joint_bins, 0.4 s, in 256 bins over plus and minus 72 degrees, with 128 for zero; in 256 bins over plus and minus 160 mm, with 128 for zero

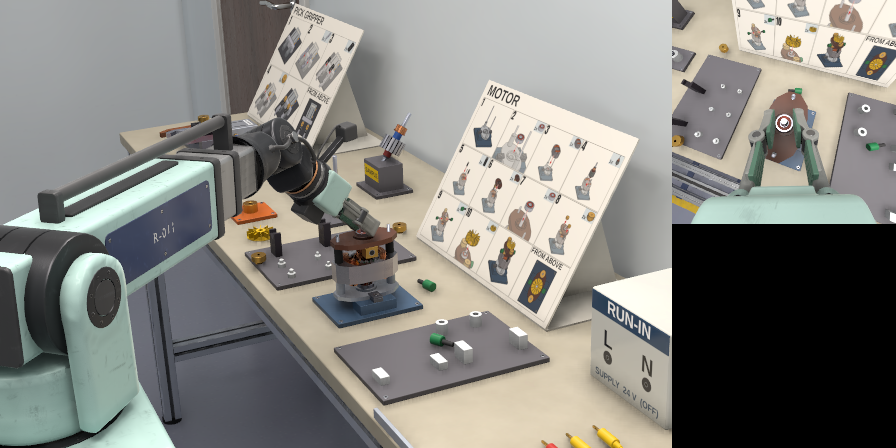R joints -46 86 44 44 -26 -46 -142, 587 449 130, 68 25 -69, 34 -94 -1, 23. Torso joints 640. Base. Camera -27 -997 729, 34 87 -36, 92 -39 -6

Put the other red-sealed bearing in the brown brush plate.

128 128 128 128 128 128 128 108 128 128 128 128
